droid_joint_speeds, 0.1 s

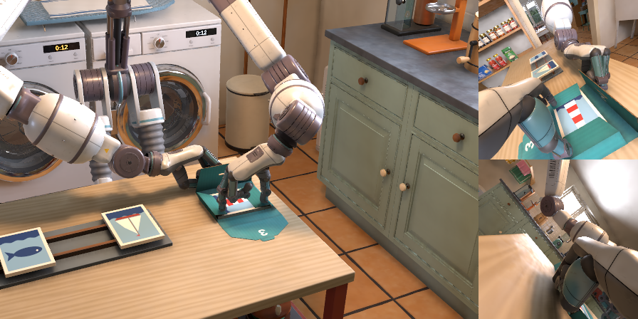R joints 88 37 -117 100 38 22 4, 560 89 16, 27 62 -74, -18 78 59, 0, tips 30 55 100, 26 57 153, 9 54 93. L joints 55 26 -34 81 75 -90 -58, 692 116 36, -12 1 -99, 0 100 1, 62, tips 21 -1 153, 21 -113 155, 9 -54 93. Torso joints 522. Base. Camera 2026 -499 937, -80 36 -47, 39 92 4

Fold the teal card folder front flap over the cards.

[0.01, -0.02, 0.00, -0.03, 0.00, 0.01, 0.02, 1.00, 0.000, 0.000, 0.000, 0.000, 0.000, 0.000, 0.000, 0.000, 0.000, 0.00, 0.00, 0.00, 0.00, 0.00, 0.00, 0.00, 0.49, 0.000, 0.000, 0.000, 0.000, 0.000, 0.000, 0.000, 0.000, 0.000, 0.000, 0.000, 0.000, 0.00]
